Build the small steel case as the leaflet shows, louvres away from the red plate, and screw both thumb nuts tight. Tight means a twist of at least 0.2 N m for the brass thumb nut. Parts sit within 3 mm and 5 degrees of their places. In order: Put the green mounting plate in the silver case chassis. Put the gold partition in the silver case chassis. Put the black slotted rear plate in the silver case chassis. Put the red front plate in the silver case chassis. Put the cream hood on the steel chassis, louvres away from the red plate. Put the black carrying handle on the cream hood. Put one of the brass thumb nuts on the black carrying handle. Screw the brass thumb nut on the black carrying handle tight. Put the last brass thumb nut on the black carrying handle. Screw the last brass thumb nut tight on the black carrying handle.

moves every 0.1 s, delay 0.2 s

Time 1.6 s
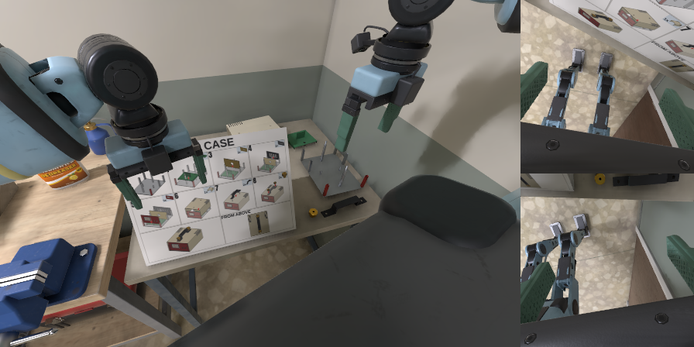C546 R549560334500600500586500551110e609490288 L458579315500600500586500551110e404537262

hold
B503501505
B511502518
B522504535
B532507550
B539509560
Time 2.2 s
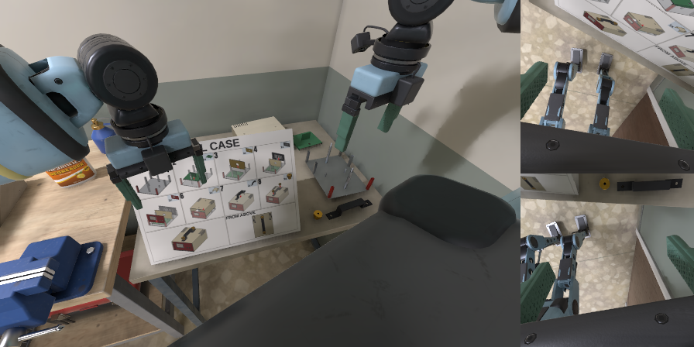C545 R549560334500600501586500551110e610490287 L458578315500600500586500551110e404537264

B541509565
B540509564
B536508558
B529507547
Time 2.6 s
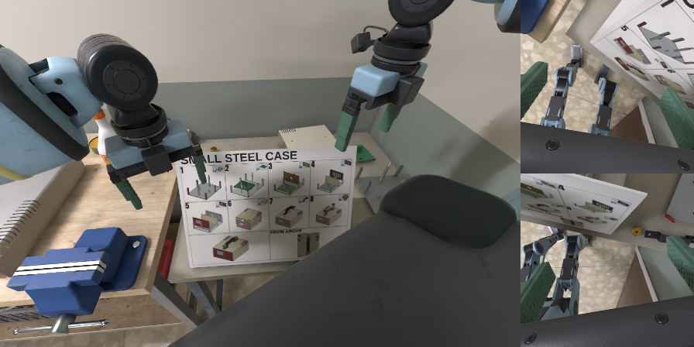C546 R549560334500600500586500551110e613490283 L458579315500600500586500551110e406537262

B520505532
B509502515
hold
hold
